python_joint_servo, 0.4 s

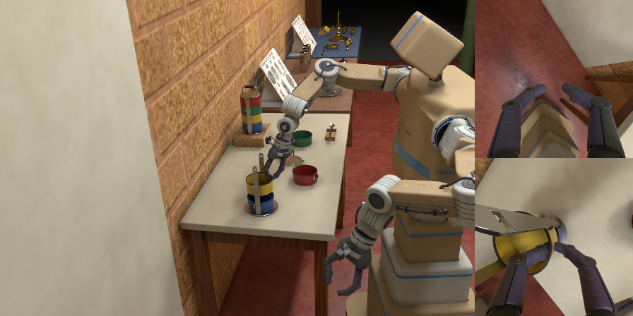R joints 104 10 -120 74 -61 1 -57, 542 -178 856, 32 -5 -95, -80 -55 -24, 0, tips 0 -7 145, 0 6 146. L joints 113 78 -121 124 -61 -21 -95, 385 437 860, 43 4 -90, 64 -71 28, 25, tips 0 21 145, 0 -20 146. Torso joints 454. Base. Camera 527 1396 1722, 8 -89 -44, -100 -4 -9
right.servo_j([1.818, 0.169, -2.101, 1.286, -1.057, 0.019, -0.998])
right.gripper.move(0.000)
right.move_thumb(0.000, -0.007, 0.145)
right.move_index(0.000, 0.006, 0.146)
left.servo_j([1.969, 1.364, -2.119, 2.160, -1.064, -0.374, -1.651])
left.gripper.move(0.025)
left.move_thumb(0.000, 0.021, 0.145)
left.move_index(0.000, -0.020, 0.146)
torso.move(0.454)
base.move(0.000, 0.000, 0.000)

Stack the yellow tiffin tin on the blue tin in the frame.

right.servo_j([1.758, 0.170, -2.117, 1.272, -1.008, -0.029, -1.004])
right.move_thumb(0.000, 0.015, 0.132)
right.move_index(0.000, -0.025, 0.127)
left.move_thumb(0.000, 0.022, 0.145)
